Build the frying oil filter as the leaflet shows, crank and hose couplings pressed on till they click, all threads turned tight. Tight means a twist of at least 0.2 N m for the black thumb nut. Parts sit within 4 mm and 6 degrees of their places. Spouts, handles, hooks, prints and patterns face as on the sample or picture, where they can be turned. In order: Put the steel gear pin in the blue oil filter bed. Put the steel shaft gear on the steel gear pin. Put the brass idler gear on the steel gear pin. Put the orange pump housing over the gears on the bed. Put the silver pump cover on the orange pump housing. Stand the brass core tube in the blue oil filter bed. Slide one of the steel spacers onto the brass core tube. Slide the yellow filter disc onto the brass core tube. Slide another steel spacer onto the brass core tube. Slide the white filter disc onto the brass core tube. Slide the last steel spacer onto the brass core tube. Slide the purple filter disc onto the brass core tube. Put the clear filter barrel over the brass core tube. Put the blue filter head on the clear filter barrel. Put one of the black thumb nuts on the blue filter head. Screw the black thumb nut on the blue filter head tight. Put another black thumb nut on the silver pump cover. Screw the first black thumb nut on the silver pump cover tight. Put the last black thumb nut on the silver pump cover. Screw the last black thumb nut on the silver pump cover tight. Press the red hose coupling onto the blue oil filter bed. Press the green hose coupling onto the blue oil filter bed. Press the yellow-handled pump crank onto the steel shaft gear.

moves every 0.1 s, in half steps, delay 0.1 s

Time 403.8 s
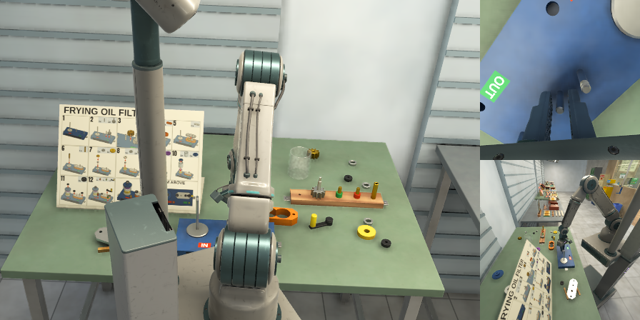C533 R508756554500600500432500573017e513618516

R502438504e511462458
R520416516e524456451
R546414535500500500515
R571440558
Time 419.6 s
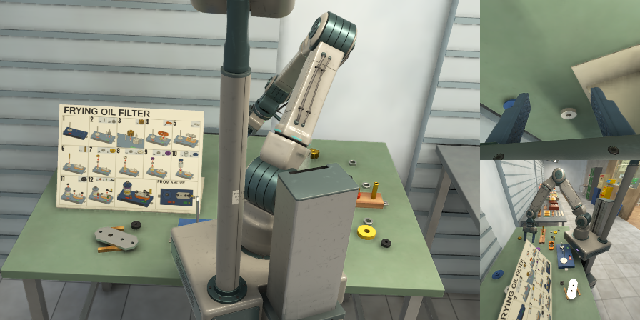C533 R511725630456588518463501407064e559613561

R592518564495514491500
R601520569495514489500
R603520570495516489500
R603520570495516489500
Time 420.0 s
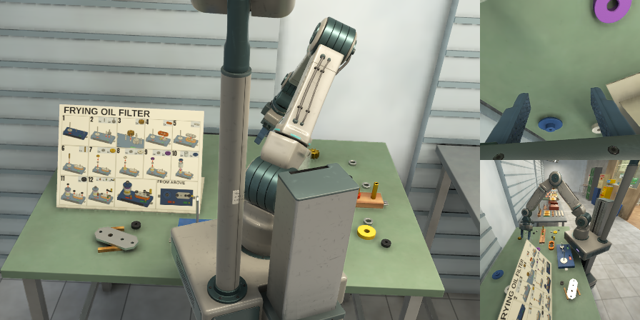C533 R529729642463591518455500411064e560618566

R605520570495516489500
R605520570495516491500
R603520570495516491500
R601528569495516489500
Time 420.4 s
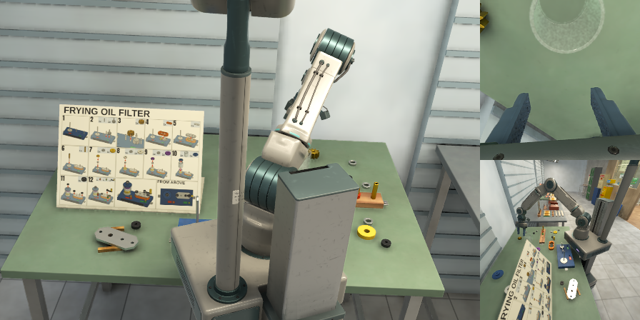C533 R552733658472594518444499417064e563628575

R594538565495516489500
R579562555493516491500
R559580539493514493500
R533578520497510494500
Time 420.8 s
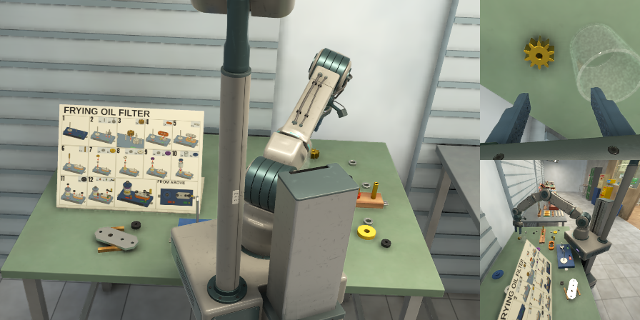C533 R574743673482597515434499425064e565651588

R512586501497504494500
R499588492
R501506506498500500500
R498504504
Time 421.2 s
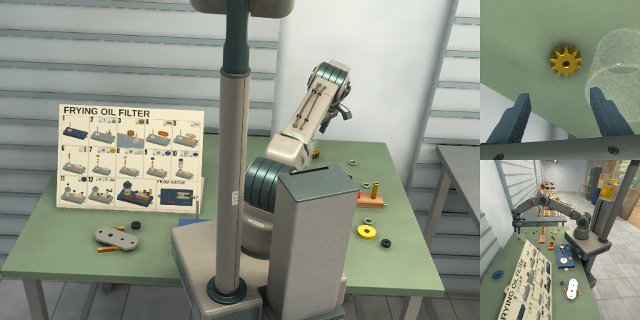C533 R578744676481597517430499429063e567656589

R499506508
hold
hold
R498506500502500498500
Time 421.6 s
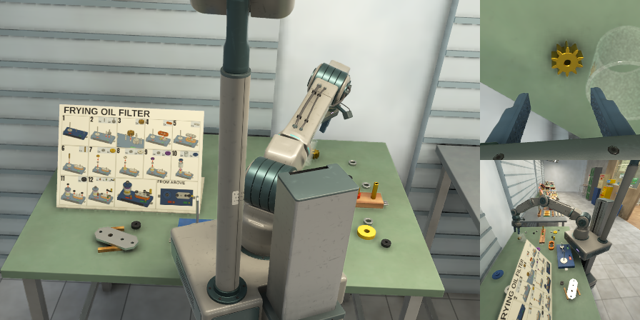C533 R578744677482597517430499428064e566656589

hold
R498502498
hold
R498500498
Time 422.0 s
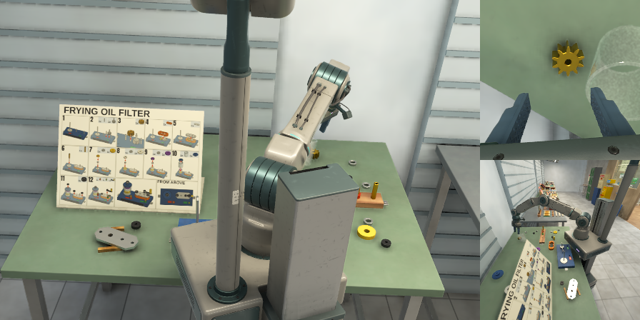C533 R578744677482597517430500429064e566655589

R496498496
R491498493
R489496489
R488496485
